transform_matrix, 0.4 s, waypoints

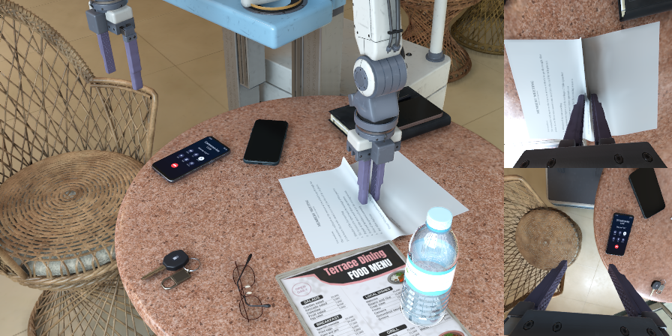R 600 107 175, 0 0 -100, 0 100 0, 80. L 400 539 14, 0 0 -100, -92 39 0, 12. Camera 1101 1035 733, -52 -60 -61, -73 68 -4
right matrix: -1.000 -0.001 0.000 0.600 -0.001 1.000 0.000 0.107 0.000 0.000 -1.000 0.175; gripper: 0.080
left matrix: -0.392 -0.920 0.002 0.400 -0.920 0.392 0.004 0.539 -0.004 0.000 -1.000 0.014; gripper: 0.012

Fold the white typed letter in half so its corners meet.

left matrix: -0.391 -0.920 0.002 0.399 -0.920 0.391 0.004 0.539 -0.004 0.000 -1.000 0.014; gripper: 0.011
